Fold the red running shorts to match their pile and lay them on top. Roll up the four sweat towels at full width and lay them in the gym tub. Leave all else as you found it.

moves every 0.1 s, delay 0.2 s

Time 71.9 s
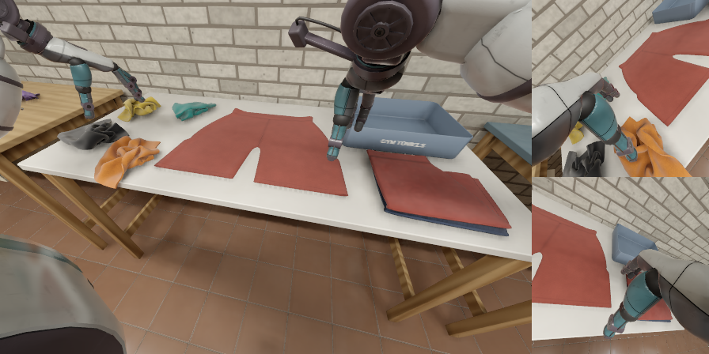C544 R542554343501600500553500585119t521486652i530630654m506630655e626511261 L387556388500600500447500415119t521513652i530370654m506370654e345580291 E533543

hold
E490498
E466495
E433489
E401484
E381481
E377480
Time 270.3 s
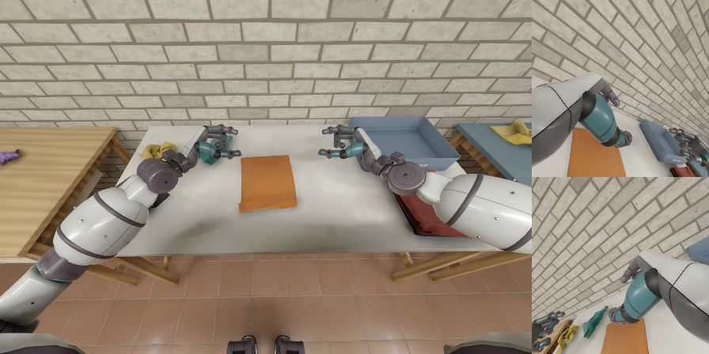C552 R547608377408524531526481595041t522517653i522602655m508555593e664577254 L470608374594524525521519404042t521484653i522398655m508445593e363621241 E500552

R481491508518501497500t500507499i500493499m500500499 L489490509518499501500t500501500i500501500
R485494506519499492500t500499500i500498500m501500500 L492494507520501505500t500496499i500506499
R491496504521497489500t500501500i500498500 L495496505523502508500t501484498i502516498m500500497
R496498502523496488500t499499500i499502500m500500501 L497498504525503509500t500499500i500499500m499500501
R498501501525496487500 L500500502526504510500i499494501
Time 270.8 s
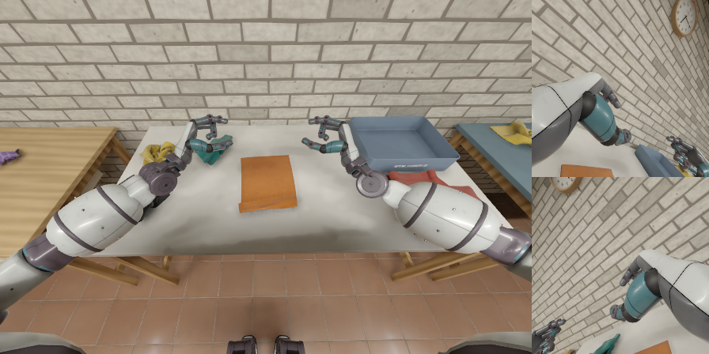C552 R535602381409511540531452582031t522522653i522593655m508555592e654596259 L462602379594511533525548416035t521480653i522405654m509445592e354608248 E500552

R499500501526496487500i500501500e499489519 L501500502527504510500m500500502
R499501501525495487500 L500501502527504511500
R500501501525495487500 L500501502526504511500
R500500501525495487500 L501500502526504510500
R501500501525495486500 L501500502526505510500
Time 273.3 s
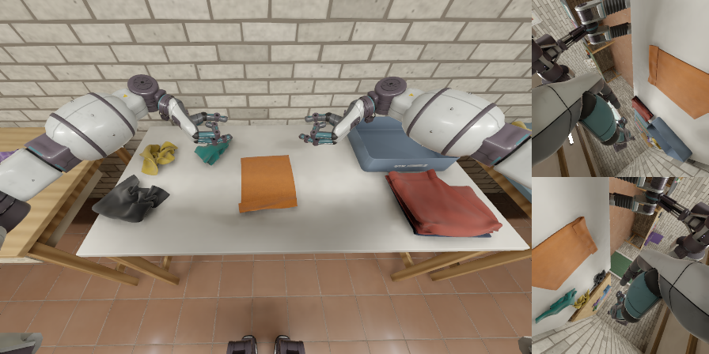C552 R533601386410524536470527408033t521521653i522595655m508554593e645569295 L461601384591523535472473592034t521479653i521405655m509446593e360581290 E500552

R501500500
hold
hold
L501500499
hold
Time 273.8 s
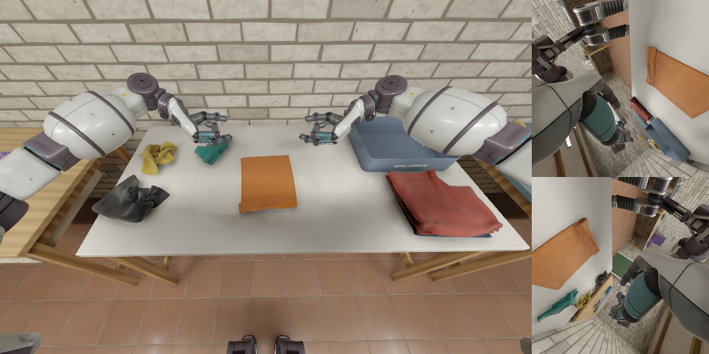C552 R533601386410524536471528409033t521521653i522595655m508555593e645569295 L461601384590525535472472592034t521479653i521405655m509446593e360581290 E500552

hold
hold
R500500501512497494500 L500500501514504505500
R500500503525493487500 L499500503527508510500
R500499504530490484500e504481501 L500498503532509514500
R499501504530490482500 L500501503531509516500
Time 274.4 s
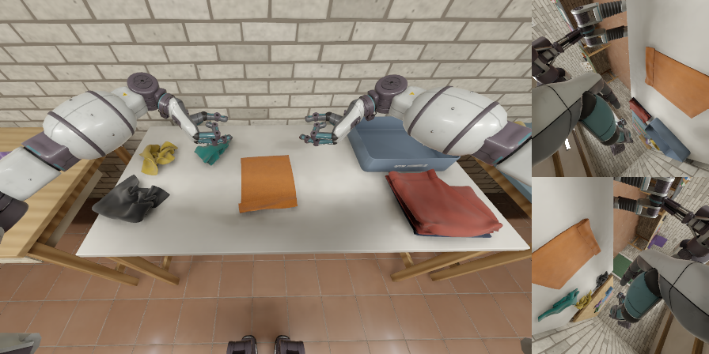C552 R533601386410525537476541412033t521521653i522595655m508555593e646566295 L462601384591524535478458588034t521479653i521405655m509446593e359579289 E500552

R499502506529490481500 L500503506530510517500
R500506510528489481500 L501506508529510517500
R500509513527487481500 L502508511529511517500
R499511515527484482500 L502511512528514517500
R499514517527482482500 L502513513527515517500e501493505
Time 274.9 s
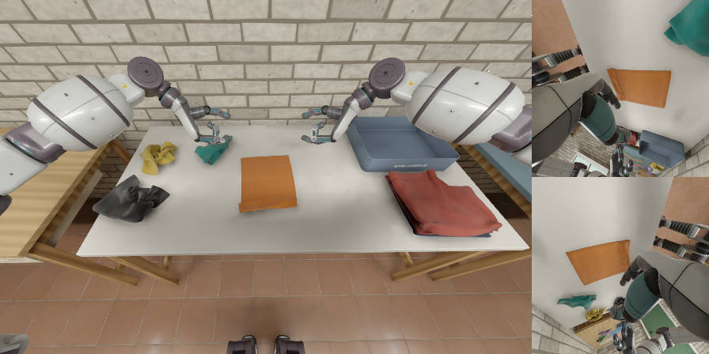C552 R533603389412532534507582443033t521521653i522595655m508555593e647560297 L462603387589531533508418557034t521479653i521405655m509446593e357574290 E500552

R499516519526482483500e494496509 L503516514527515516500e501496504
R499518519526481485500e495498507 L503518515526516515500e502501502
R499519519526480486500 L503519515526517514500e502504501
R498521519525480486500 L503521515525517513500e501505500
R498523518524481487500 L503523514524517512500
